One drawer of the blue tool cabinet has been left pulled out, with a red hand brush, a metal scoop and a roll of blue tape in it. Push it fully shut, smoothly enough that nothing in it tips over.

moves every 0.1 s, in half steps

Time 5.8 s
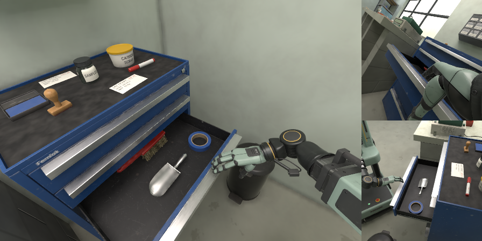C543 R537644332453588498412453497096t515488623i521606624m504606625r487607622e590606314

R501540501500498500500
R501542501
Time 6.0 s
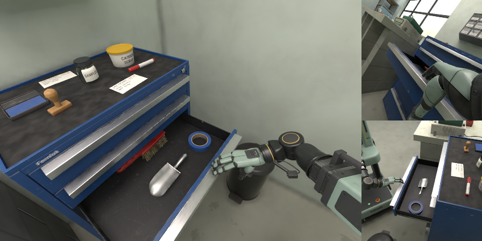C543 R537647332453588498412453497096t515488623i521606624m504606625r487607622e590609314

R495532506500502500500
R486526509500504500500
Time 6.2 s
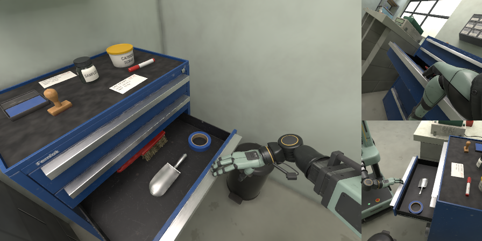C543 R538649332451587498413451496096t515488623i521609623m504610624r488608621e591611314

R470522518500508497500i500496501m500495502
R455520526498512496500i500495502m500493502
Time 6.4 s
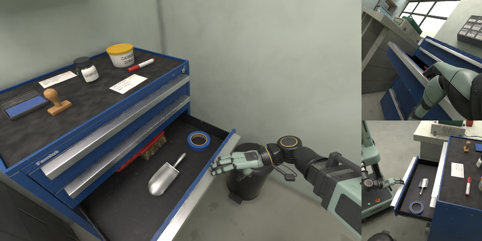C543 R536649333449586499414449498096t515488623i521611622m504612623r488609621e590612315

R438518536498516493500i500493503m500491503r500497501
R426518543498520493500i500492503m500490503r500496501
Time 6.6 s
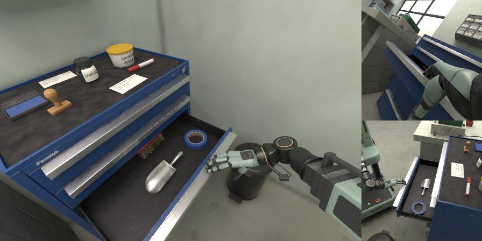C543 R532650336448586501414448502096t515488623i521611622m504612623r488610621e587613315

R410516551500524494500i500491504m500489504
R399518557500528494500i500490504m500487504r500495502
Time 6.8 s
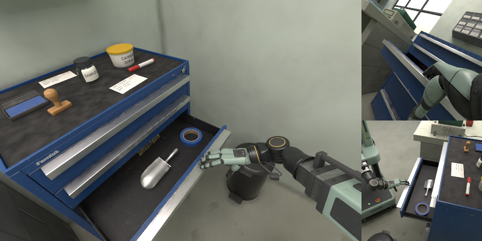C543 R526650340448585504415447507096t515488623i521610623m504612624r488609621e582613316

R391518563498530496500m499487504r500495502
R387518565498532496500i500490503m499486503r500495502
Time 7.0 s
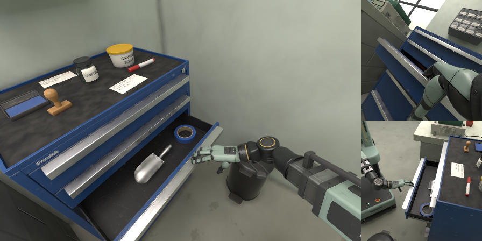C543 R517650345447584509417446514096t515488623i521609623m504611624r488608621e576614318

R386518566500532494500i500490503m499485503
R384518565500532494500i500489504
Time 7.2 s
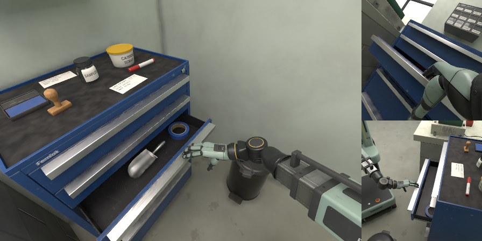C543 R508650350447584514419445521096t515488623i521608623m504610625r487608622e568615319

R387518565498530493500m500484503r500495501
R393518562497530494500
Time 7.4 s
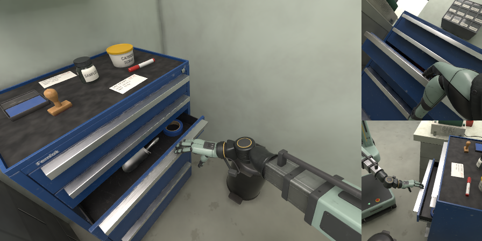C543 R499650355448583519422444528096t515488623i521607624m504610625r487607622e560616321

R402518557497526494500i500489503m500484503
R415518549498524496500m499483502
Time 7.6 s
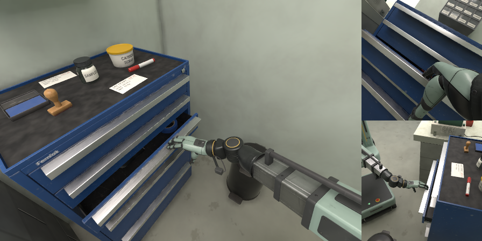C543 R491649360449583523425444534096t515488623i521606624m504609625r487606622e552616322

R427518542500520494500m499483502
R441518535498516493500
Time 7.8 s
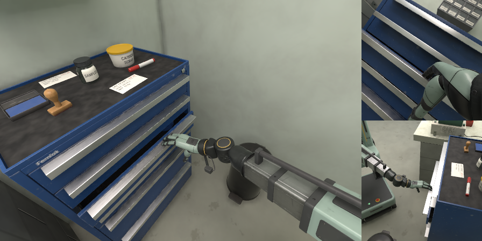C543 R485649364449582526427443538096t515488623i521605624m504608625r487605622e546617324

R452518529497512494500i501491503m499484502
R462518525495510493500m500484502r500498500
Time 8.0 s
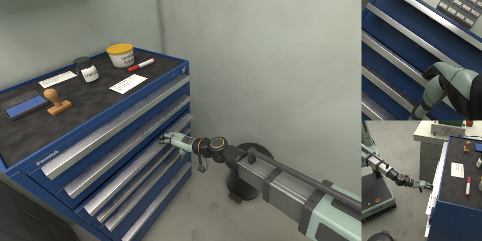C543 R481649366450582528429443541096t515488623i520605624m504607625r487605622e542617324

R468516520r500499500
R474514517
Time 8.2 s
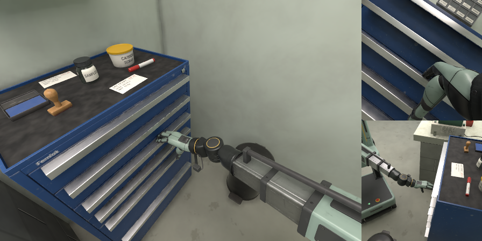C543 R479649368451582530430443543096t515488623i521606624m504608625r487605622e539617325

R484512512m500483502r500499500
Rr500501500
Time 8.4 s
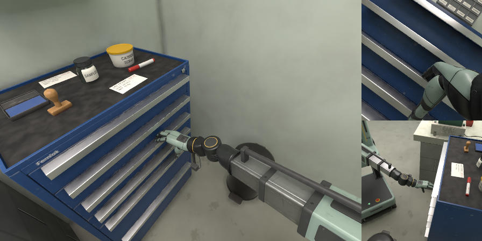C543 R478649368451582530430443543096t515488623i521603625m504604625r487604622e538617326

Ri501494501r500502500
Ri501496501m499488502r500502500
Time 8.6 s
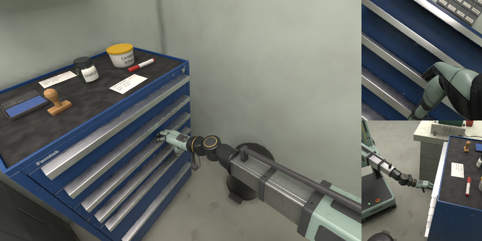C543 R477649369451582530430443543096t515488623i521602626m504603625r487605622e538616326

Ri501497501m499489502
Ri501498501m499490502r500501500
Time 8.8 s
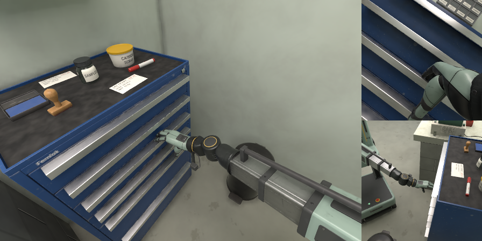C543 R477649369451582530430443543096t515488623i521602625m504603625r487606622e538616326

Ri501498500m499491502
R492514506
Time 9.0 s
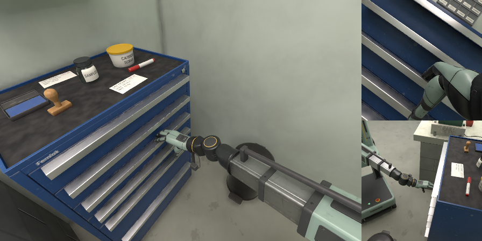C543 R477649369451582530430443543096t515488623i522603625m504603625r487607622e538617326

R489502509i500499500m500492502
R490492508
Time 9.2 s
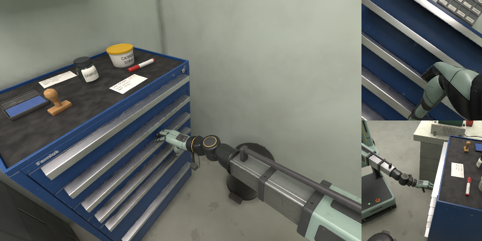C543 R477648369452582530430443543096t515488623i521600626m504601626r487607622e537616326

R499484501i500503499m500495501
R515480489i500505498m500499501
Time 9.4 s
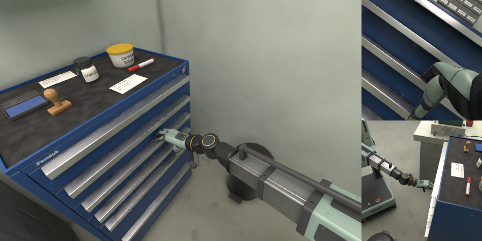C543 R477647369453583529429444543096t515488623i521599626m504598627r487605623e537614326

R538478473i500507498m500502500
R563476454m500506499r500501499
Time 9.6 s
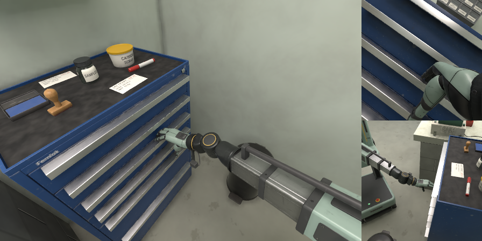C543 R479645367453584529429445544096t515488623i521601626m504598627r487607622e539612325

R585478436m500507498
R594478429m500506498
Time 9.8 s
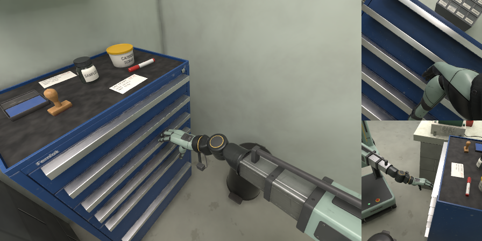C543 R485644363454584528428446544096t515488623i521605624m504603626r487607621e545610320

R597480426
R583482435500500500500
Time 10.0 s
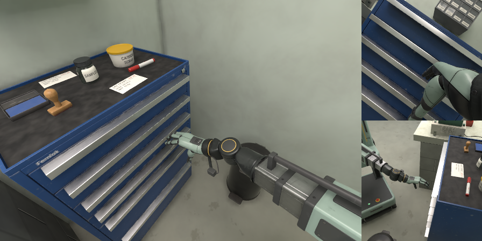C543 R493642356454584528428446544096t515488623i521605624m504606625r487607621e552609313

R567486450
R544490467
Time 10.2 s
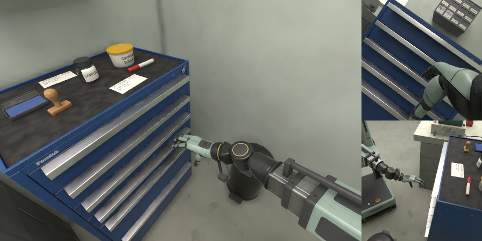C543 R499641351454584529429445544096t515488623i521605624m504606625r487607621e558607308

R523494483
hold
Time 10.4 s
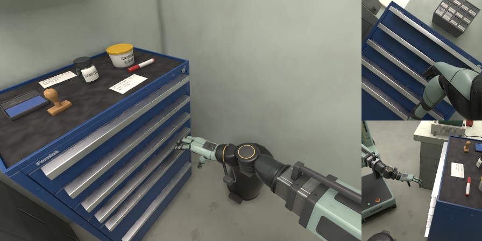C543 R502640349454584528429446544096t515488623i521605624m504606625r487607621e561607306

hold
R501500501
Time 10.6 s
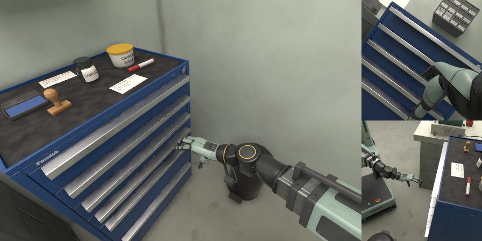C543 R502640349454584528428446544096t515488623i521605624m504606625r487607621e561606305

hold
hold
